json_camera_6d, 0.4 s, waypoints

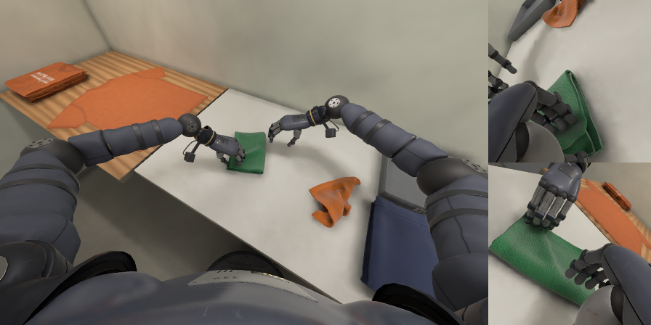R 149 -85 660, -23 54 81, -96 -25 -10, 61, tips 15 9 124, 21 85 125, 4 85 125, -13 86 122, -27 87 109. L -49 -1 654, 10 50 86, -99 -4 15, 34, tips 15 -23 125, 21 -71 125, 4 -71 125, -12 -72 121, -28 -73 109. Base. Head 6 54. Camera 564, 0 -58 -81
{"right": {"position": [0.149, -0.085, 0.660], "rotation": [-0.149, 0.801, -0.580, -0.963, -0.251, -0.100], "gripper": 0.061, "thumb": [0.015, 0.009, 0.124], "index": [0.021, 0.085, 0.125], "middle": [0.004, 0.085, 0.125], "ring": [-0.013, 0.086, 0.122], "little": [-0.027, 0.087, 0.109]}, "left": {"position": [-0.049, -0.001, 0.654], "rotation": [-0.111, 0.864, -0.490, -0.988, -0.044, 0.146], "gripper": 0.034, "thumb": [0.015, -0.023, 0.125], "index": [0.021, -0.071, 0.125], "middle": [0.004, -0.071, 0.125], "ring": [-0.012, -0.072, 0.121], "little": [-0.028, -0.073, 0.109]}, "base": [0.000, 0.000, 0.000], "head": [0.099, 0.948]}

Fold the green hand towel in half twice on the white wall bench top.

{"right": {"position": [0.149, -0.085, 0.659], "rotation": [-0.149, 0.801, -0.580, -0.963, -0.251, -0.100], "gripper": 0.062, "thumb": [0.015, 0.009, 0.124], "index": [0.021, 0.085, 0.125], "middle": [0.004, 0.085, 0.125], "ring": [-0.013, 0.086, 0.122], "little": [-0.027, 0.088, 0.109]}, "left": {"position": [-0.054, -0.003, 0.654], "rotation": [-0.111, 0.866, -0.487, -0.989, -0.046, 0.144], "gripper": 0.046, "thumb": [0.015, -0.014, 0.125], "index": [0.021, -0.080, 0.126], "middle": [0.004, -0.081, 0.126], "ring": [-0.012, -0.081, 0.122], "little": [-0.028, -0.083, 0.110]}, "base": [0.000, 0.000, 0.000], "head": [0.098, 0.948]}
